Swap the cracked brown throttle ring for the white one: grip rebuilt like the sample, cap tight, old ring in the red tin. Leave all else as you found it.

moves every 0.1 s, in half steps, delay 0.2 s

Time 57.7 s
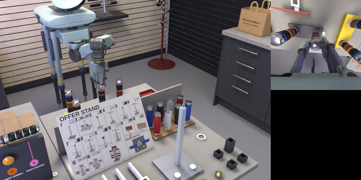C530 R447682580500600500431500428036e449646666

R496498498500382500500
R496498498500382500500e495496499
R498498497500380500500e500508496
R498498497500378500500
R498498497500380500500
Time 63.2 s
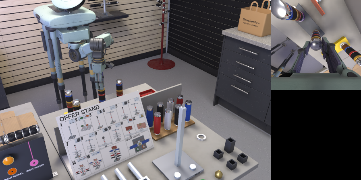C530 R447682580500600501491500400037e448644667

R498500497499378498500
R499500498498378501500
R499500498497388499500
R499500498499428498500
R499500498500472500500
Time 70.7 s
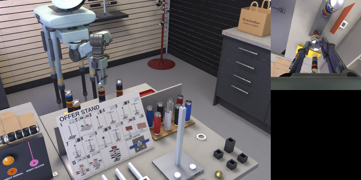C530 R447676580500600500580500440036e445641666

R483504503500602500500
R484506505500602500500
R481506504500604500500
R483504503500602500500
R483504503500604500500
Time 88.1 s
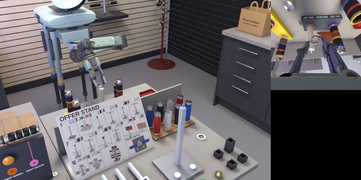C530 R443689596538578451584493553041e471659697

R496600521e511530519
R497596514e508524514
R500586507e508530505
R499562503
R498540501
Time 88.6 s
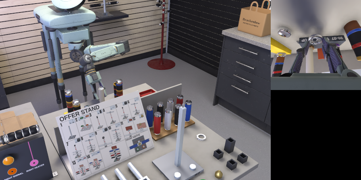C530 R442716601538578451584492553041e475669702

R500518500
hold
R500500500
hold
R500500500500500500515
hold
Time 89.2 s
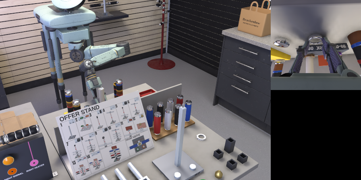C530 R442723601538578451584493553041e476674702

hold
hold
hold
hold
R500496500
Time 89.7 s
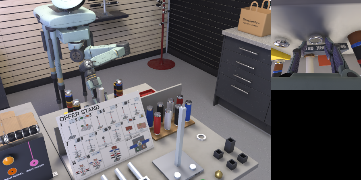C530 R442723601538578451584493553056e476674702

R498480501
R497462499500500500504
R494456482501500497500
R496466463502500496508
R497476441504500495500
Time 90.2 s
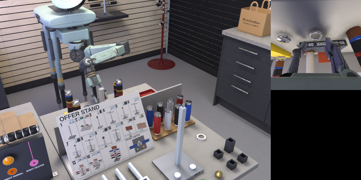C530 R442718601538578451584492553059e475671702

R503482431504500495500
R514496433502500496500e484502449
R526508438499500498495e490514464
R528514453e496518477
R520512467
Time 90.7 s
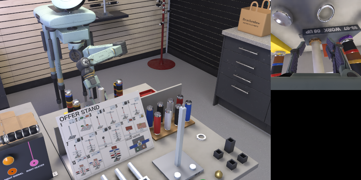C530 R443713585541579454584488553065e471667688

R511508484
R504502495
hold
R500500500499500498481
hold
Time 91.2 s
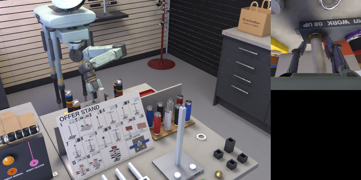C530 R447715579541578453584488553060e470670684

hold
hold
hold
hold
R500500500501500502496
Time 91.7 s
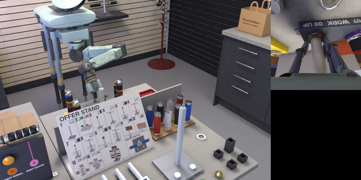C530 R447715579541578453584488553045e470670684

hold
hold
hold
hold
R500472500
R500442500
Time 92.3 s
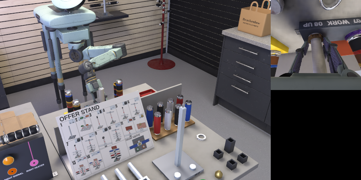C530 R447715579541578453584488553045e470670684

R500414500
R500400500
R500392500
R500390500e482456497
R500398500
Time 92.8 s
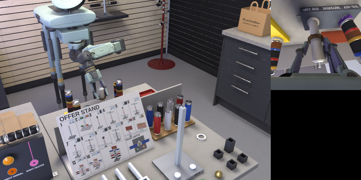C530 R447696579540578453584488553045e468661685

R507410503e487478494
R525434515499500498500e502502503
R547456528e516514523
R570472542
R582478551
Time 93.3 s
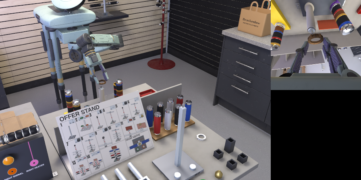C530 R450672581541578453584488552045e465654685

R590484558
R593492558
R589506556e523528566
R588522557e521532567
R584536555e515526572
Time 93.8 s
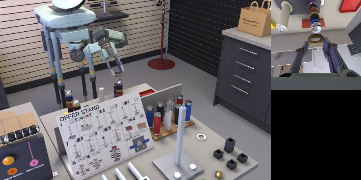C530 R473668596541578452584488553045e471657702

R583548553e514534573
R578560549e513546560
R574568546e511552557
R572572546e508554556
R565572543e505556551
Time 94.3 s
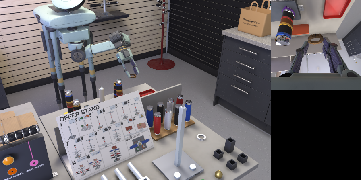C530 R495680610541578453584488553045e476667720

R565578543
R563574539
R556564534
R541548526
R523526514
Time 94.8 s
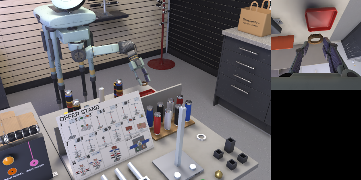C530 R513700622541578452584488553045e476682734

hold
R500500500
hold
R500504500
R503520493
R507542489
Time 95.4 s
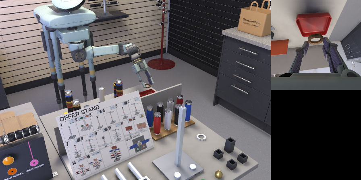C530 R517705624541578453584488553045e476686738

R507562489
R507570491e500542496
R504558495
R501540497500500500511
R498518501
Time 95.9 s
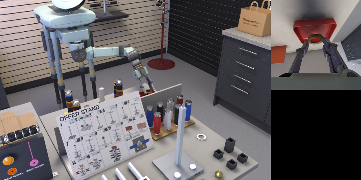C530 R519717622541578453584488553045e476693737

R498506501
hold
hold
hold
R500476500
R500450500500500500503
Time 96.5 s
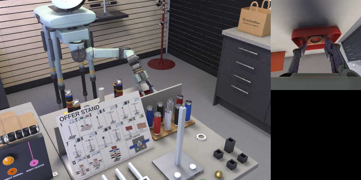C530 R519723622541578453584488553056e476696737

R499428498
R498418497500500500506
R500410496499500503500
R499408494498500504504e502458480
R498404492498500504500e501454474
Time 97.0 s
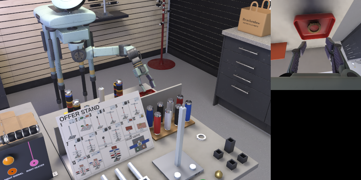C530 R518709622541578453584488553062e476687735

R496404493498500504504e499452475
R496398493498500504500
R495402491498500504505
R497402490498500504500
R497402490498500504505
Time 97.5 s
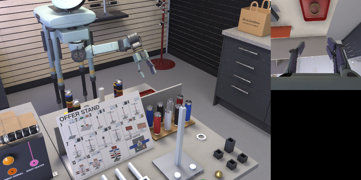C530 R518682620538579451585492553070e476674729

R497400490498500504500
R495400491497500502505
R495400491497500502500
R496406493498500504503
R498420492498498504500
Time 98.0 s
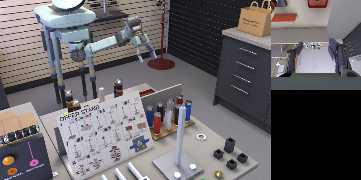C530 R516655618535579449585497553081e473658720

R499442494
R501468497498500501500
R500490500
hold
hold
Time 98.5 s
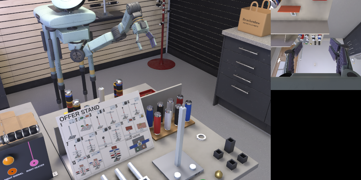C530 R516637616532579448585500553084e468647711

hold
B500501500
B501502499
B501504498
B501506497
R500500500 B501507496
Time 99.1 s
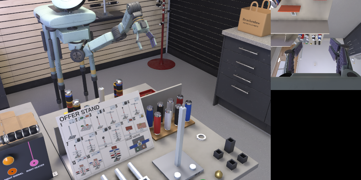C530 R516637616532579448585500553084e468647711

B502508496
B502509495
B502510495
B503512494
B503514493
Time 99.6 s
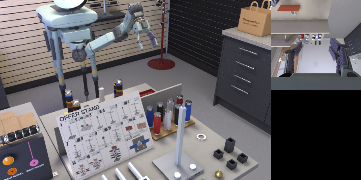C530 R517637615532579447586500552084e471647711

B503515492
B503516492
B504517492
B504518491
B504520490
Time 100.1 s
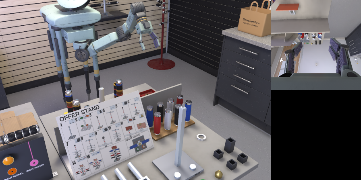C530 R521637613530579446587500549084e477647711

B505521489
B505522489
B505523488
R500500500 B505524488
B506526487
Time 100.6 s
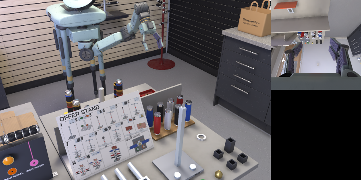C530 R525637611528579445589500546084e486647710

B506527486
B506528486
B506529485
B507530485
B507531484
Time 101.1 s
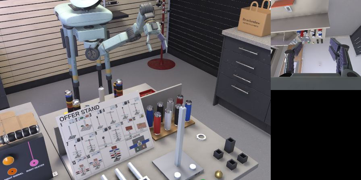C530 R531637607525579444591500542084e496647708

B507532483
B507533483
B508534483
B508535483
B508535482
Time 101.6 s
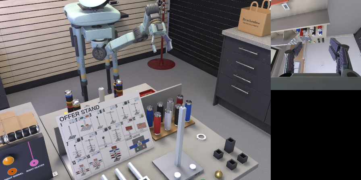C530 R538637603522579442593500536084e509647705

B508536481
B509537481
B509539481
B509539481
B509539480
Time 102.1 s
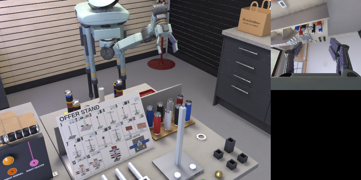C530 R545637596518579441596500529084e523647701

B509541479
B509541479
B509541479
B510543478
B510543478
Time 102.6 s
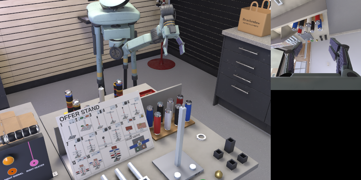C530 R553637590513579440598500522084e539647695

B510543478
B510543478
B510545477
B510546477
B511546476
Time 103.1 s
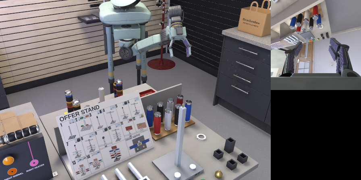C530 R560637581508579439599500514084e556647688

B511546477
B511546477
B511547476
B511547476
B511547476
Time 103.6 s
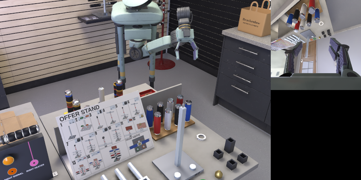C530 R568637572503579438600500505084e572647678

B510547476
B511547475
B511547476
B511547476
B511548476
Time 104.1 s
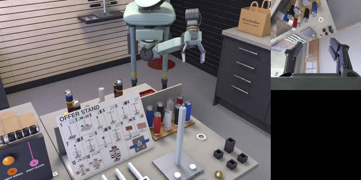C530 R574637561497579438600500496084e588647667

B511548476
B511547476
B511547476
B511548476
B511547476
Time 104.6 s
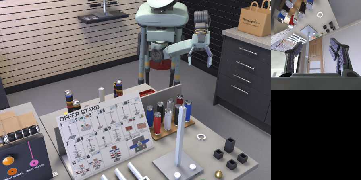C530 R580637550492579439599500487084e604647654

B511547476
B510546476
B510546477
B511546477
B511545477
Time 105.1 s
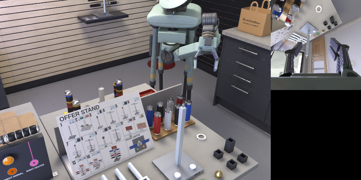C530 R584637539486579440598500478084e618647640

B510545476
B510544477
B510544478
B510544478
B510543478
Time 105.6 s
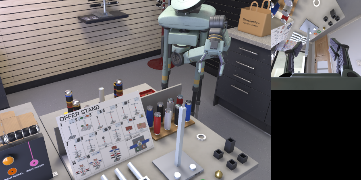C530 R588637527481579441595500469084e630647625

B510542479
B509541479
B509541479
B509540479
B509539480
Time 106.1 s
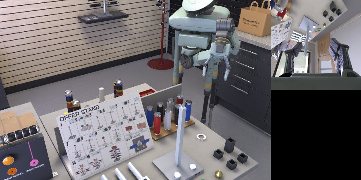C530 R590637516476579443592500462084e640647611

B509539480
B509539481
B509538481
B508537481
B508535482
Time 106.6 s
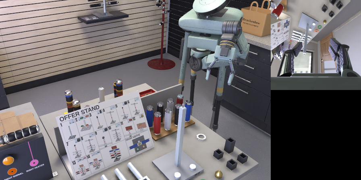C530 R591637506472579445589500455084e648647596

B508535482
B508534483
B507534483
B507532484
B507531484
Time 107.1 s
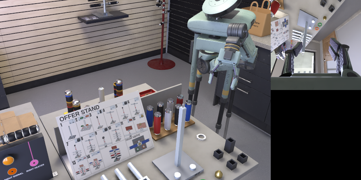C530 R592637497468579447586500449084e655647583

B507530485
B506528486
B506527486
B506527486
B506526487
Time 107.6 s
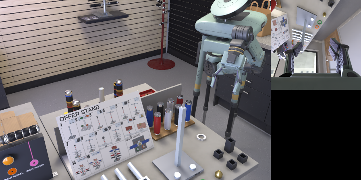C530 R592637489465579449583500444084e660647571

B505524488
B505523488
B505522489
B504520490
B504519490
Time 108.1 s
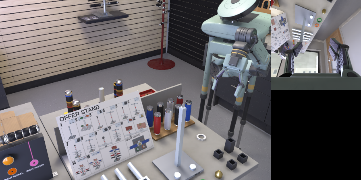C530 R591637482463579451580500440084e663647561

B504518490
B504518491
B503516492
B503515493
B503513493
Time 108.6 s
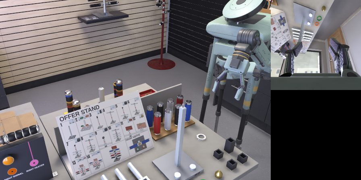C530 R591637477461579452578500437084e665647553

B503511494
B502510495
B502510495
B502508496
B501507497
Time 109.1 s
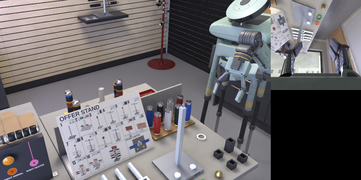C530 R590637474460579453576500435084e667647548

B501505498
B501504498
hold
hold
hold
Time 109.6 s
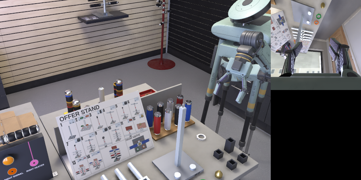C530 R590637472459579454575500434084e668647546

R500520512499504498500
R499544526499508498497
R500564539499510498500
R499578549498514497495
R500584554498516497500
